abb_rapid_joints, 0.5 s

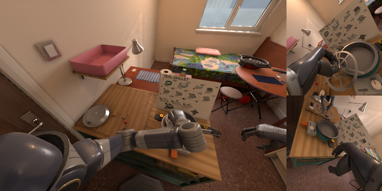R joints 80 64 -60 78 92 -96 -64, 432 -427 192, 0 1 -100, 53 85 1, 39, tips 15 20 124, 24 74 126, 6 74 125, -10 40 66, -21 38 60. L joints -20 42 -49 100 -18 -116 67, 429 -70 198, 20 4 -98, -96 -19 -20, 11, tips 15 -33 125, 24 -59 125, 6 -60 125, -10 -42 56, -22 -42 51. Torso joints 608. Base. Camera 112 21 673, 69 21 -69, 30 -96 0
T_ROB_R: MoveAbsJ [80.0,63.6,-60.3,78.4,91.6,-96.0,-64.5], vmax, fine, tool0;
T_ROB_R: g_MoveTo 39.2;
T_ROB_R: Set_thumb [14.7,19.7,124.1];
T_ROB_R: Set_index [23.6,73.9,125.8];
T_ROB_R: Set_middle [5.9,73.9,125.3];
T_ROB_R: Set_ring [-9.9,40.1,65.8];
T_ROB_R: Set_little [-21.3,38.5,59.5];
T_ROB_L: MoveAbsJ [-20.4,42.1,-49.4,100.2,-18.3,-115.7,66.5], vmax, fine, tool0;
T_ROB_L: g_MoveTo 11.4;
T_ROB_L: Set_thumb [14.9,-33.1,124.7];
T_ROB_L: Set_index [23.7,-58.7,125.4];
T_ROB_L: Set_middle [5.6,-60.2,125.1];
T_ROB_L: Set_ring [-9.7,-42.5,56.3];
T_ROB_L: Set_little [-21.9,-41.6,51.1];
Set_torso [607.9];
Set_base [0.0,0.0,0.0];

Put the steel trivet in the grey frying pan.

T_ROB_R: MoveAbsJ [79.9,63.7,-60.3,78.5,91.6,-96.0,-64.2], vmax, fine, tool0;
T_ROB_R: g_MoveTo 39.1;
T_ROB_R: Set_thumb [14.8,19.5,124.2];
T_ROB_R: Set_index [23.5,74.0,125.8];
T_ROB_R: Set_middle [5.9,74.0,125.2];
T_ROB_R: Set_ring [-10.0,40.0,65.8];
T_ROB_R: Set_little [-21.3,38.9,58.9];
T_ROB_L: MoveAbsJ [-30.9,50.0,-39.2,81.4,-18.3,-107.0,66.1], vmax, fine, tool0;
T_ROB_L: g_MoveTo 0.0;
T_ROB_L: Set_thumb [16.9,-50.9,119.1];
T_ROB_L: Set_index [22.0,-49.3,121.8];
T_ROB_L: Set_middle [5.5,-53.1,122.0];
T_ROB_L: Set_ring [-9.9,-41.8,56.4];
T_ROB_L: Set_little [-21.3,-40.9,51.9];
